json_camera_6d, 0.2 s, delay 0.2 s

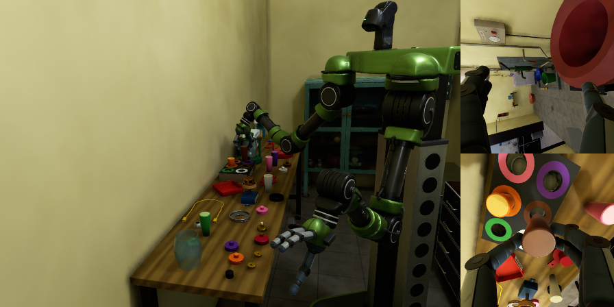R 81 -33 1980, 5 96 28, 97 -11 21, 36, tips 0 -26 145, 12 26 146, -12 27 146. L 128 255 745, -69 53 -50, 30 83 47, 126, tips 0 75 145, 12 -74 147, -12 -74 147. Base. Camera 690, -5 -96 -28
{"right": {"position": [0.081, -0.033, 1.980], "rotation": [-0.231, -0.260, 0.938, 0.972, -0.112, 0.208], "gripper": 0.036, "thumb": [0.000, -0.026, 0.145], "index": [0.012, 0.026, 0.146], "middle": [-0.012, 0.027, 0.146]}, "left": {"position": [0.128, 0.255, 0.745], "rotation": [-0.660, -0.174, 0.731, 0.299, 0.832, 0.468], "gripper": 0.126, "thumb": [0.000, 0.075, 0.145], "index": [0.012, -0.074, 0.147], "middle": [-0.012, -0.074, 0.147]}, "base": [0.000, 0.000, 0.000]}

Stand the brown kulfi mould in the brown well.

{"right": {"position": [0.082, -0.002, 1.990], "rotation": [-0.231, -0.260, 0.938, 0.972, -0.112, 0.208], "gripper": 0.021, "thumb": [0.000, -0.017, 0.143], "index": [0.012, 0.018, 0.145], "middle": [-0.012, 0.020, 0.145]}, "left": {"position": [0.128, 0.255, 0.745], "rotation": [-0.660, -0.176, 0.731, 0.298, 0.831, 0.470], "gripper": 0.126, "thumb": [0.000, 0.075, 0.145], "index": [0.012, -0.074, 0.147], "middle": [-0.012, -0.074, 0.147]}, "base": [0.000, 0.000, 0.000]}
